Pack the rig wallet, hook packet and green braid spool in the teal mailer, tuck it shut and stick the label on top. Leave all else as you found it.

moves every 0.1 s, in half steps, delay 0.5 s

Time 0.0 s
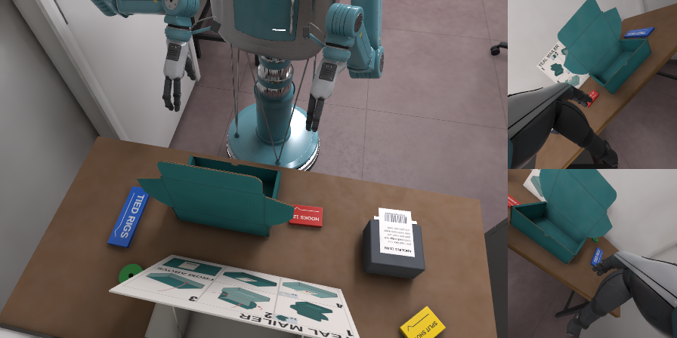C559 R450679422500600500468500405096t515488623i521606624m504606625e396645483 L538680404500600500533500595096t515512623i521394624m504394625e581687455

hold
B503498504
B512491516
B524483531
B535476545
B543472555
B547469562
B549468564
B547468562
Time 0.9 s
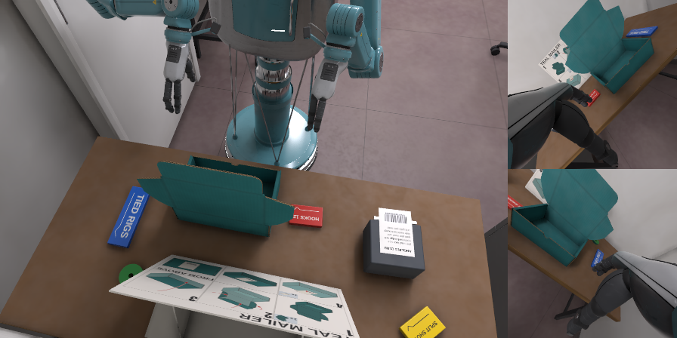C559 R450678418500600500471500404096t515488623i521606624m504606625e395645479 L539679403500600500529500596096t515512623i521394624m504394625e580687455

B542471555
B535477545
B525484533
B513491518
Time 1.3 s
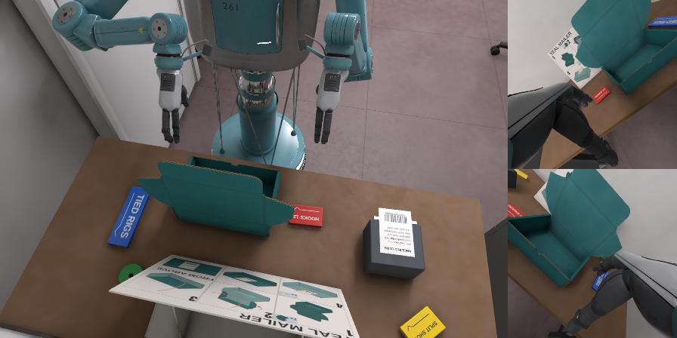C559 R451679389500600500490500400096t515488623i521606624m504606625e385645436 L541679392500600500510500599096t515512623i521394624m504394625e571687452

hold
hold
hold
hold
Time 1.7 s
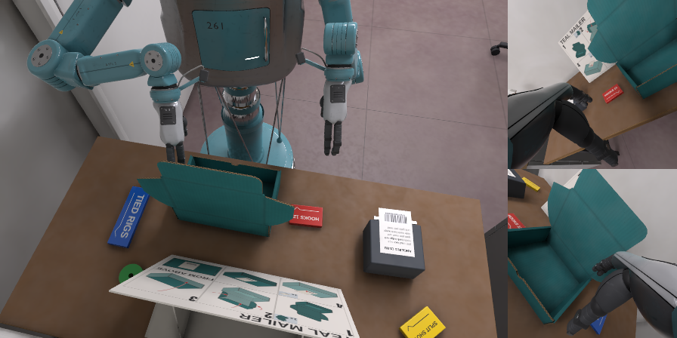C559 R455679369500600500504500400096t515488623i521606624m504606625e383645406 L544680384500600500496500600096t515512623i521394624m504394625e565687448

hold
hold
hold
hold
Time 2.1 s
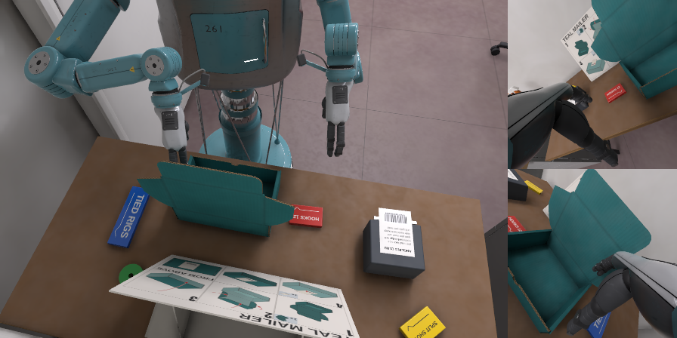C559 R456679368500600500505500400096t515488623i521606624m504606625e383645405 L544679385500600500495500600096t515512623i521394624m504394625e565687448

R495500504500484500500t500502501i500498501m500497500 L491516474500504500500t500498501i500502501m500503500
R492500509500464500500t500505501i500495501m500495500 L482532449500506500500t500496501i500505501m500505500
R487500513500450500500t500504501m500495500 L473544429500510500500t500496501m500505500
R484500513500444500500t500503501i500497501m500499500 L470548419500512500500t500496501i500503501m500501500
R482502512500440500500t500507501i500496501m500499500 L469552414499512502500t500493501i500504501m500501500
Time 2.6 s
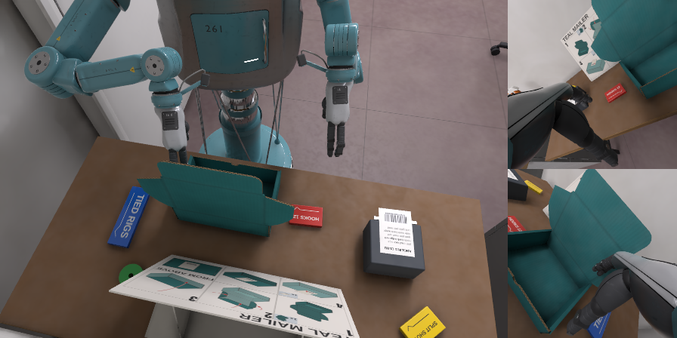C559 R456679368500600500505500400096t515488623i521606624m504606625e383645405 L544680385500600500495500600096t515512623i521394624m504394625e564687448

R478504511501438498500t500502500i500498500m500498500 L470554412497512501500t500498500i500502500m500502500
R466512511501438498500t500505501i500497500 L469554414497512501500t500496501i500502500
R452522506501440498500t500510502i500494501m500495501 L468552415497512501500t500502499i500499499e489482459
R432538500500444500500t500498500i500502500m500499500 L472544428497510501500e504478459
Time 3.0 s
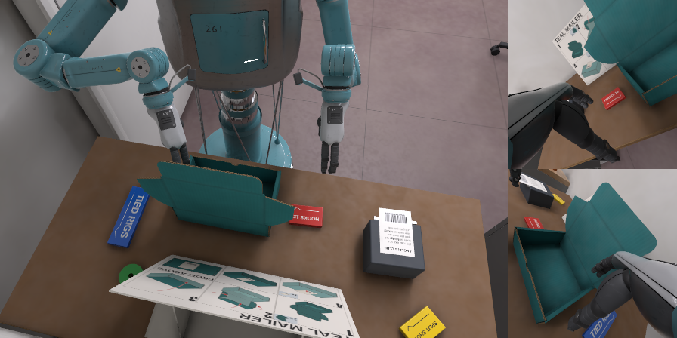C559 R453679371499600500537500407094t515492624i521601625m504602625e374642411 L539688371500600501501499600094t515508624i521399625m504398625e562687444

R416552496500448500500i500503499 L481534446498508499500
R408558493500456500500t500493498 L491518470i500499500
R407560487500462500500 L495506489
R410560475500464500500
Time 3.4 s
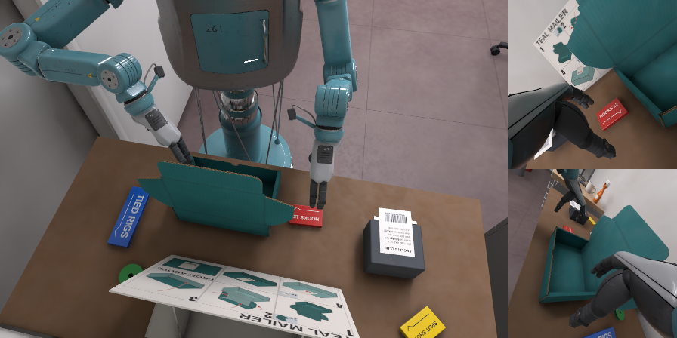C559 R446681373500600500574500433084t515499626i521596626m504599625e363638421 L533699353500600501510499599088t515504625i521402626m504400625e559684436

R418556461500466500500 L500500500499500502500
R441544433500476500500
R466530411499486502500e547524438
R486516411e552516434
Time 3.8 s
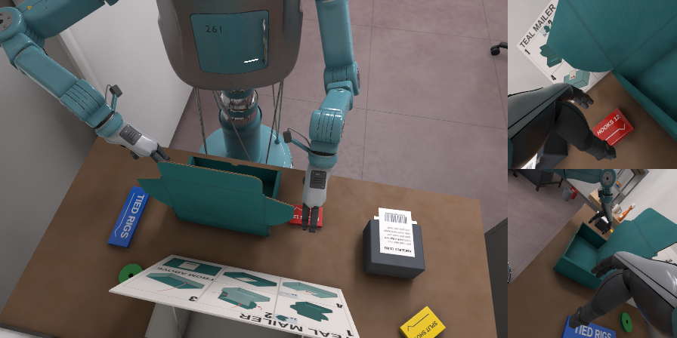C559 R428693371500600500592500461089t515495625i521599625m504599625e357636430 L530704345501600500514500599090t515506624i521401625m504400625e559682432

R495508429499498502500
R500504461
R500500486
hold
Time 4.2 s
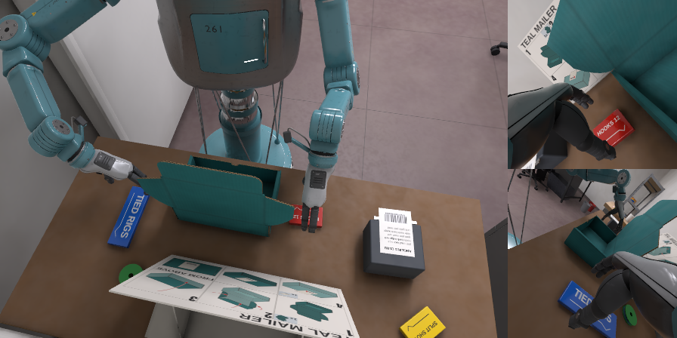C559 R415703358501600501598499478090t515494624i521599625m504599625e362641423 L530704345500600500514500599090t515506624i521401625m504400625e559682432

hold
R506518502t500503500i500496500m500497500 L502528501t500495500i500503500m500503500
R509536504t500509500i500491500m500492500 L502556501t500489500i500508500m500508500
R509546504t500512500i500487500m500488500 L503564502t500486500i500512500m500512500
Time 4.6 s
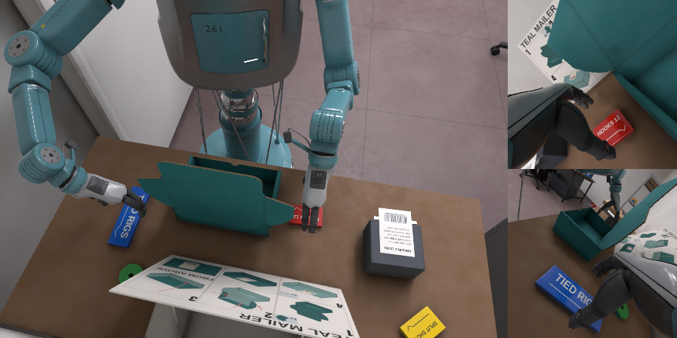C559 R414704348501600500598499479090t515494624i521599625m504599625e369642416 L530704345500600500514500599090t515506624i521401625m504400625e559681432

R506546502t500512500i500488500m500488500 L502552501t499486500i500511500m500512500
R503540502t500512500i500487500m500488500 L500532500t499486500i500511500m500512500
R502534501t500512500i500488500m500488500 L500512500t500493500i500512500m500512500
R500520500t500499500i500495500m500490500 Lt500496500i500510500m500511500
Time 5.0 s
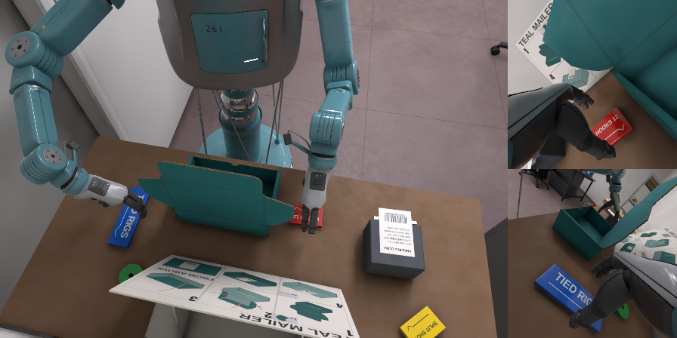C559 R415707348500600500598500479083t515498624i521595625m504596625e370644416 L531710345500600500514500599082t516501624i521404626m504403625e559683434

R503512499500498500500i500496500m500495500 Lt500501500i500499500m500499500
R500502500t500503500i500498500m500501500 Lt500491499i500501499m500499499
Rt500514499i500494499m500500499 Lt501482498i500505499m500500499
Rt501522497i500490498m500497499 Lt501478497i500511499m500505499
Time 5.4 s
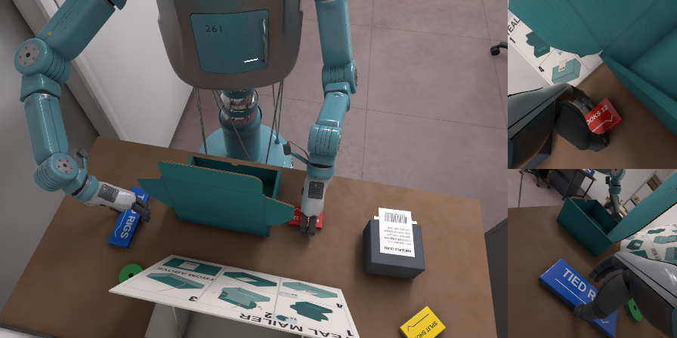C559 R415715349500600500598500478055t516510624i521579625m504581625e372648416 L531717345500600500514500599053t515486624i521418626m504418625e558684436

Rt501521497i500488498m500495499 Lt501482497
R502496501t501521497i499485498m500492499 L500496500t501481497i499514499m500509499
R501472506 L500470500500502500500i499514498
R502448516500502500500 L504436501
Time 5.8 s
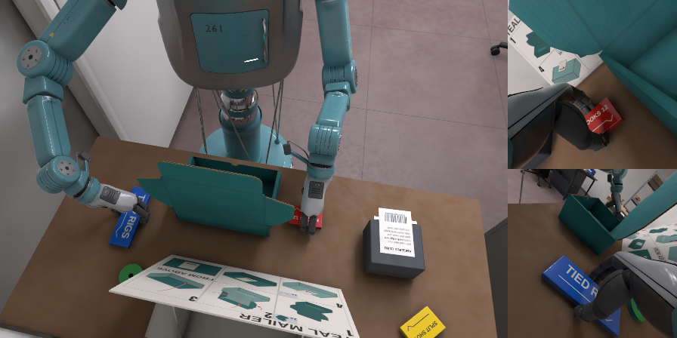C559 R416717349500600500598500479052t515511624i521577625m504578625e373649415 L531717346500600500514500599051t515485624i521419625m504418625e558684436

R509456547500510500500e450468538 L513410506500508500500
R522476578500518500500 L520400513500512500500
R543470580500528500500 L528396516500516500500
R560448565501538498500 L529398517503518499500
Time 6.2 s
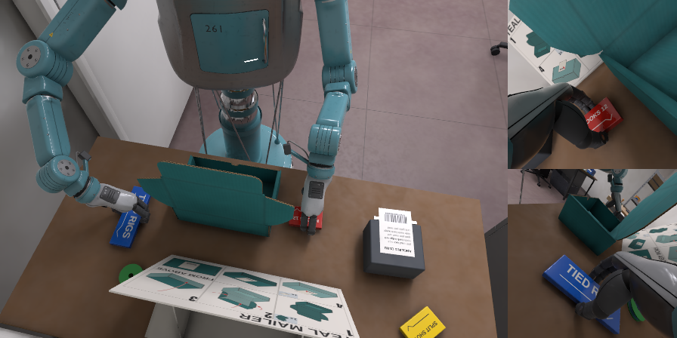C559 R416715349500600500598500479050t515513624i521577625m504578625e372648416 L531715346500600500514500599049t515484624i521420626m504419625e559684436

R571434553501542498500 L526414515503516499500
R572432547501544498500 L519434511500510500500
R577436540501546498500 L510464507500506500500
R582444529501550498500 L503488502
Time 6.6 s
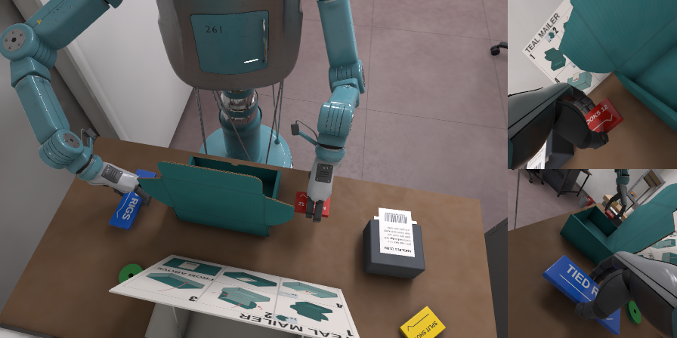C559 R420707362499600499594501467050t515512624i521577626m504577625e361641426 L535694348500600499522501598049t515484624i521421625m504420625e564680431

R587460511501556498500
R587476494501560498500
R584488480499560497500 L500500500
R581498470498560499500
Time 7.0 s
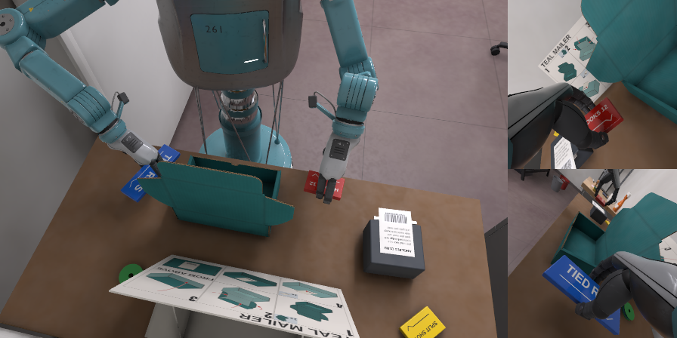C559 R433695372499600500582501442050t515512624i521577626m504577625e358637429 L539680350500600499529501596049t515484624i521421625m504420625e568675427

R579508466500560500500
R580512465500558500500e624532439
R580512465500558500500e630524448
R577512465500556500500e629518460 L500500500
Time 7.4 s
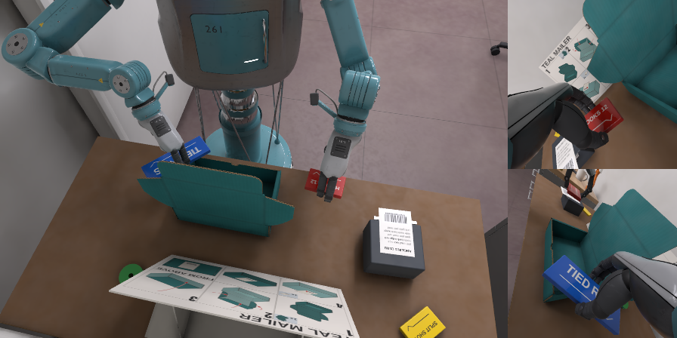C559 R454687372500600500547500412050t515512624i521577626m504577625e371645414 L539680350500600500530500595049t515484624i521421625m504420625e568674426

R565510469500548500500
R550508476499536502500
R526506486499520502500
hold
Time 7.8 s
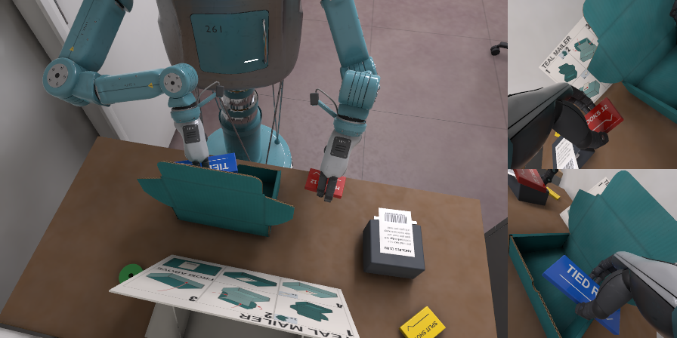C559 R470689365501600500506500400050t515513624i521577626m504577625e397653402 L539680350500600500530500595049t515484624i521421625m504420625e568674426

hold
R499500502
R502504501
R501524498
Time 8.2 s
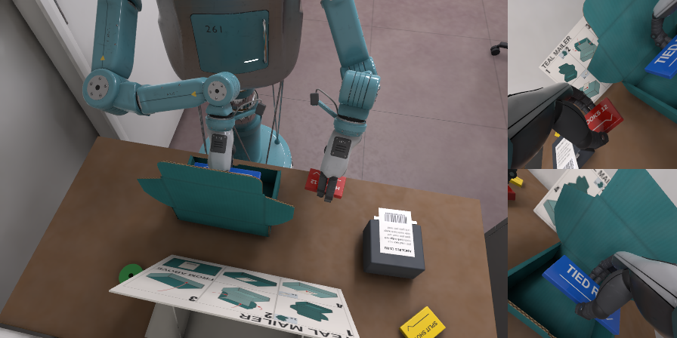C559 R481690360500600500479500402050t515512624i521577626m504577625e415655398 L539680350500600500530500595049t515484624i521421625m504420625e568674426

R502546497
R501564498
R501570498
R500572500e499522516
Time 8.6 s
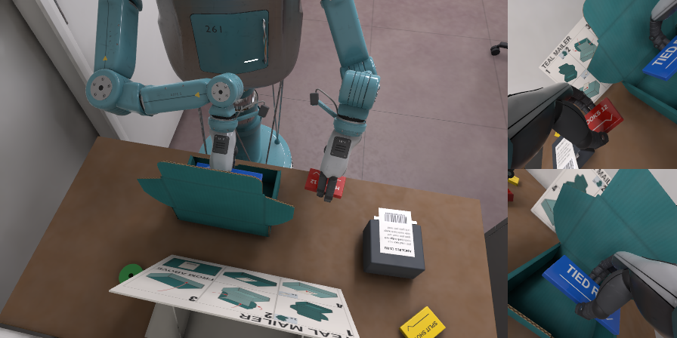C559 R481691360500600500478500402050t515513624i521577626m504577625e415655398 L539680350500600500530500595049t515484624i521421625m504420625e568674426

R500568500e501518513
R500554500
R500538500
R500516500
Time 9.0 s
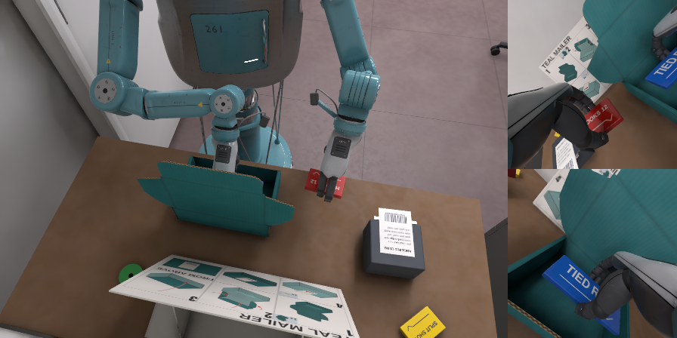C559 R482703359500600500478500402050t515513624i521577626m504577625e415660401 L539680350500600500530500595049t515484624i521421625m504420625e568674426

hold
R500500500
hold
Rt501516498i500489498m500494499
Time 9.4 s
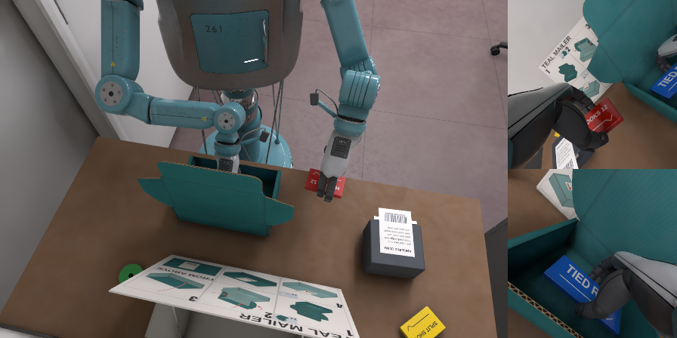C559 R482715359500600500479500402050t515512624i521577626m504577625e416663403 L539680350500600500530500595049t515484624i521421625m504420625e568674426

R500502500t500505500i500496500m500498500
Rt500499500i500501500m500501500
R500504500t500499500
Rt500499500i500502500m500502500
Rt500498500i500502500m500503500 Lt500480496m500507499
R502494501t500495500i500508500m500507500
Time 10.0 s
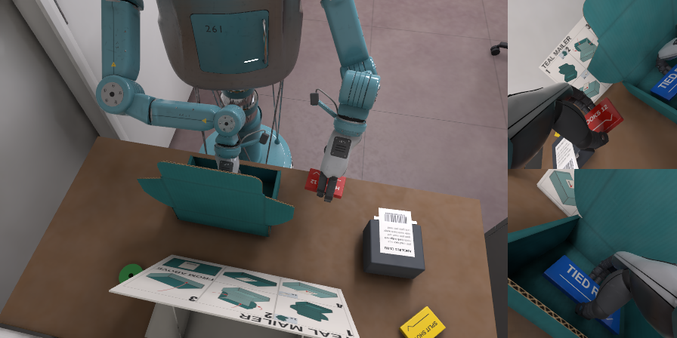C559 R482715359500600500479500402050t515512624i521577626m504577626e416664404 L539680350500600500530500595049t515484624i521421625m504420625e568674426

R500472500t500491500i500511500m500512500
R500452500t500494500m500509500
R500462500t500497500
R500486500
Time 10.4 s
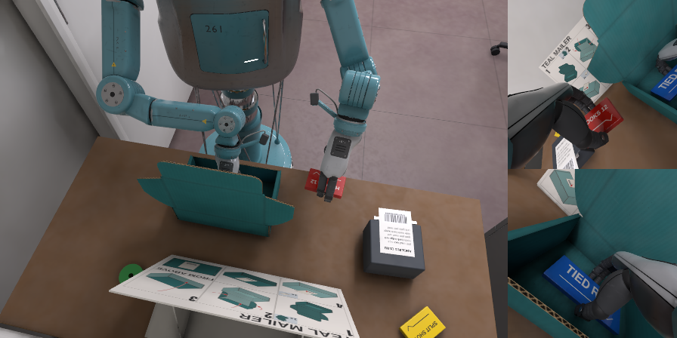C559 R481716359500600500479500402055t515510624i521579626m504579626e416664404 L539680350500600500530500595049t515484624i521421625m504420625e568674426

Rt500501500
hold
R500494500t500497500i500504500m500504500 L494500501
R501466503t500491500i500509500m500509500 L469506506500508500500
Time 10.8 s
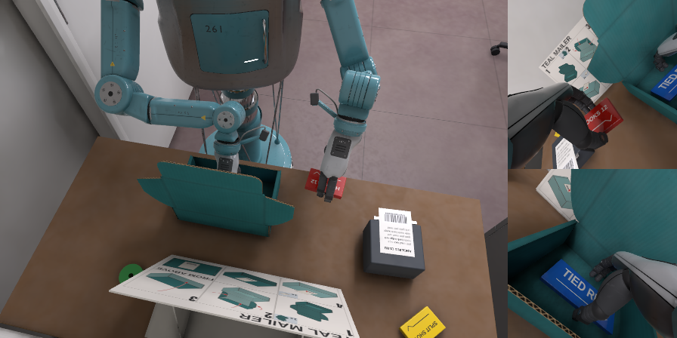C559 R482709360500600500479500402072t515503624i521589626m504590626e415662402 L539680350500600500530500595049t514484624i521421625m504419625e568674426

R498436503e497474483 L437514511500516500500
R487414508e486464478 L413518514500522500500
R472404513500498500500 L399520516500526500500
R452406518502494501500 L396522518500528500500
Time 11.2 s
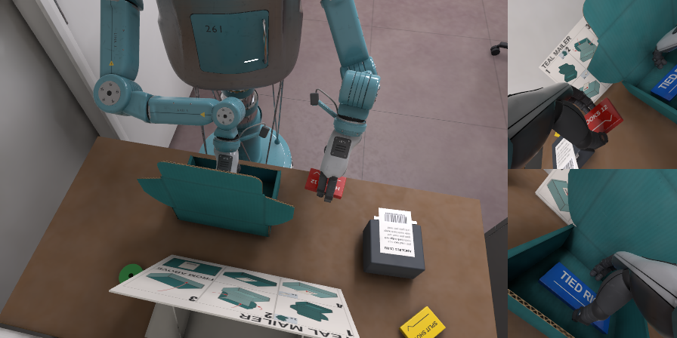C559 R482708360500600500479500402074t515503624i521591626m504591626e415662402 L538680350500600500530500595049t514484624i521421625m504419625e568674426

R435414521502492501500 L394522520500528500500t502480496e473498489
R427420523500492500500e426454498 L394522517502526501500e488488482
R424420523500492500500e417428494 L398522518502526501500e487484477
R424420523502492501500e413408499 L412520515501522503500e490482476
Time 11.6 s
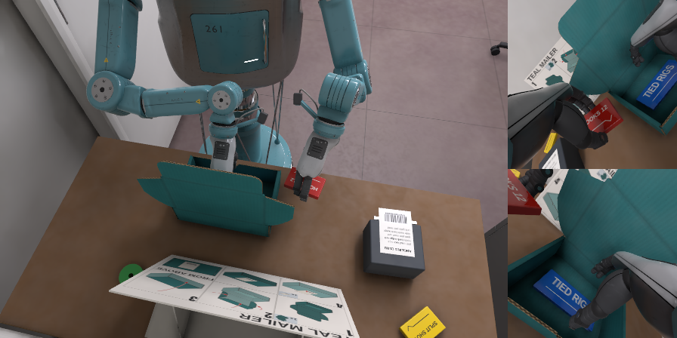C559 R479692361500600499479500402090t515494624i521599626m504599626e412655399 L522683353500600500544500590049t514484624i521421625m504419625e562676425

R422420522502492501500e411398510 L432514512499518502500e497480479
R422422522502492501500e411394524 L464506507e503486485
R421426516502492501500e414412541 L489502502e503494495
R416448491503492499500e420448554
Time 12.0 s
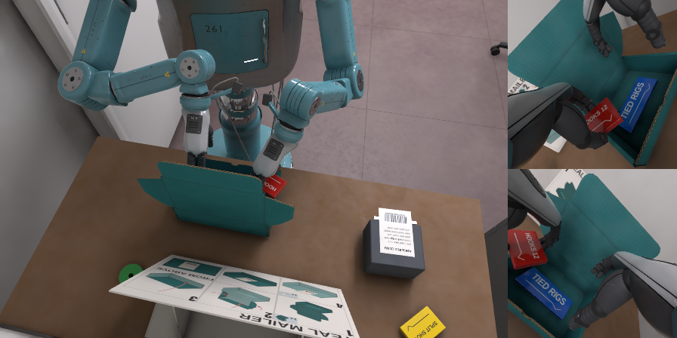C559 R464674366501600499485499401090t515494624i521599626m504599626e397645398 L499688357501600500561499579049t514484624i521421625m504419625e557675422

R415476461503492499500
R426510435502492501500
R442536422500492500500
R451552416500492500500
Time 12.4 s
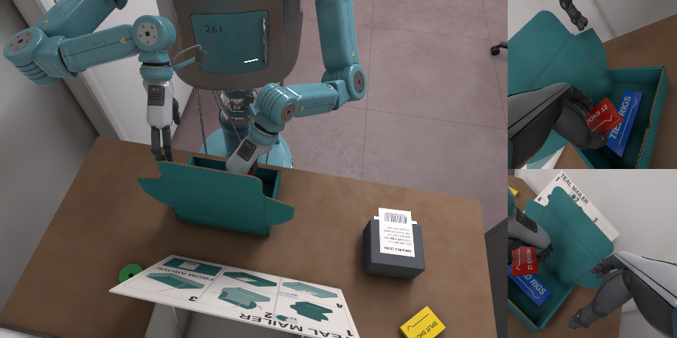C559 R448657370500600499491499400090t515494624i521599626m504599626e378625403 L490690358500600500567500574049t514484624i521421625m504419625e556672418

R453556412500494500500
R453558412497494501500
R455558414497494501500
R455556414497494501500
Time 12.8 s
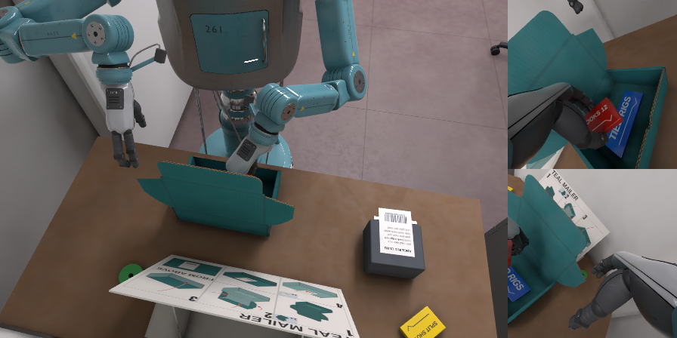C559 R433658358500600500497500400090t515494624i521599626m504599626e367624412 L490690358500600500567500574049t514484624i521421625m504419625e556672418

R456556412500494500500
R456558412500494500500
R458560413497494501500
R470566417497492501500 Lt503480496
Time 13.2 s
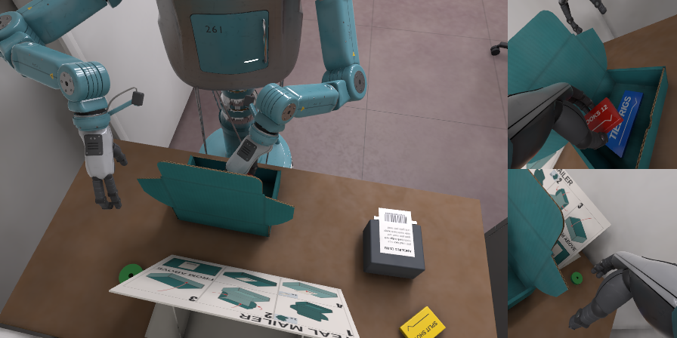C559 R423669340500600501502501400090t515494624i521599626m504599626e367629413 L490690358500600500567500574049t514484624i521421625m504419625e556672418

R487572423497492501500
R521578441497494501500
R550580462499496502500
R562570479
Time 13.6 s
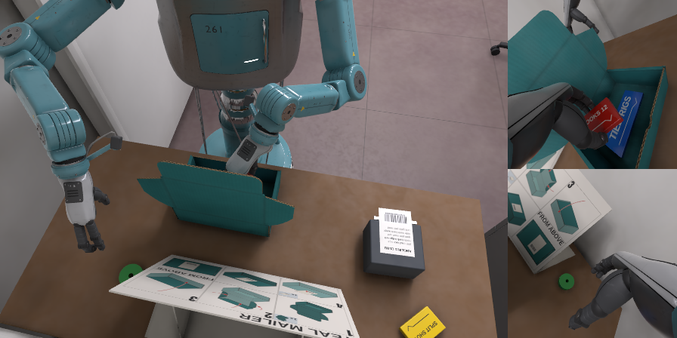C559 R413681321500600501507501400090t515494624i521599626m504599626e374634408 L490690358500600500567500574049t514484624i521421625m504419625e556672418

R556552489497498501500
R533530498
R512512501
R503502499500500500500
